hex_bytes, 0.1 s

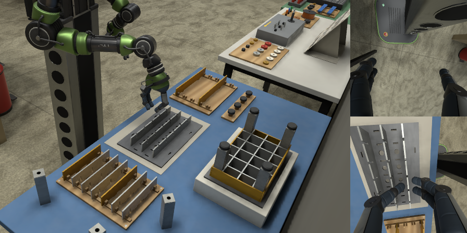R -14 708 1004, -8 100 4, -84 -9 53, 14, tips 0 -16 146, 12 15 147, -12 15 146. L -239 744 1514, -9 99 4, -90 -10 41, 126, tips 0 75 145, 12 -74 147, -12 -74 147. Base. Camera 822, 6 60 80, 100 -9 0

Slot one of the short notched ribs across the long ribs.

80E7E07FA8277ED81BE2B800800800800800800800800800800800800800800800000800800800800800800800800800800800800
